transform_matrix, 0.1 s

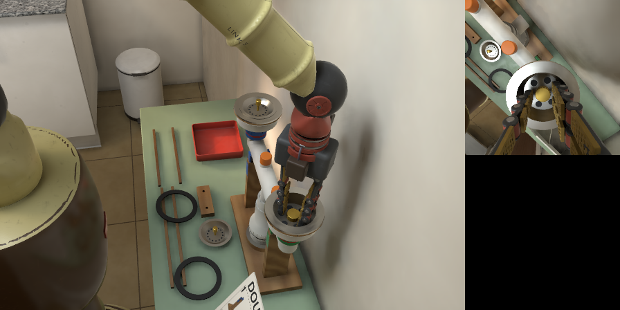R 582 -172 327, -1 0 -100, 78 -63 -1, 30. Camera 351 -675 1011, 15 69 -71, 98 -19 2
matrix: 0.627 0.779 -0.009 0.582 0.779 -0.627 0.001 -0.172 -0.005 -0.008 -1.000 0.327; gripper: 0.030

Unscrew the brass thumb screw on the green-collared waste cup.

matrix: 0.627 0.779 -0.007 0.582 0.779 -0.627 0.001 -0.172 -0.004 -0.006 -1.000 0.327; gripper: 0.014
